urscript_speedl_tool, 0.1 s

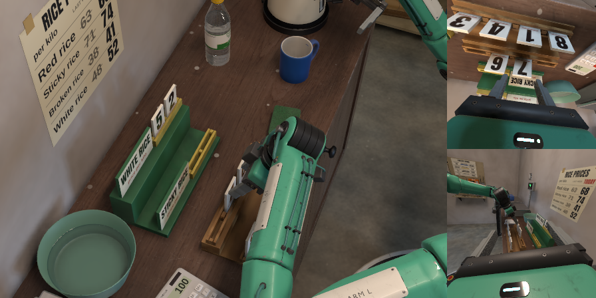R 249 1007 1144, -61 7 -79, -77 -28 57, 110. L 40 1173 823, -48 86 20, -38 0 -92, 60. Camera 1316, 0 79 61, 100 0 0

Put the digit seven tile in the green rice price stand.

speedl(in_tool([-0.003, 0.003, -0.002, 0.00, 0.00, 0.00]), a=5) # right
rq_move(0) # right
speedl(in_tool([0.000, 0.000, 0.000, 0.00, 0.00, 0.00]), a=5) # left
rq_move(116) # left
